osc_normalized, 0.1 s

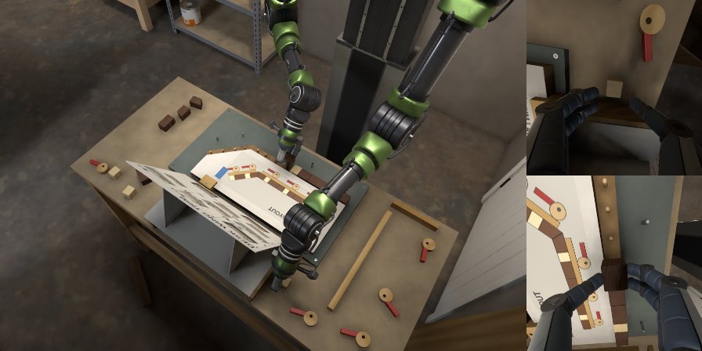R 299 -62 97, 0 0 -100, -100 0 0, 28, tips 0 -21 144, 12 23 146, -12 23 146. L 633 155 82, -1 0 -100, 100 7 -1, 43, tips 0 30 146, 12 -29 146, -12 -29 147. Base. Camera 907 288 1094, -42 -32 -85, -59 81 -1

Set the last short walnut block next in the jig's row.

[-0.001, -0.001, -0.029, 0.000, 0.000, 0.000, 0.79, 0.000, 0.000, 0.000, 0.000, 0.000, 0.000, 0.000, 0.000, 0.000, -0.001, 0.000, -0.059, 0.000, 0.000, -0.016, 0.32, 0.000, 0.000, 0.000, 0.000, 0.000, 0.000, 0.000, 0.000, 0.000, 0.000, 0.000, 0.000]
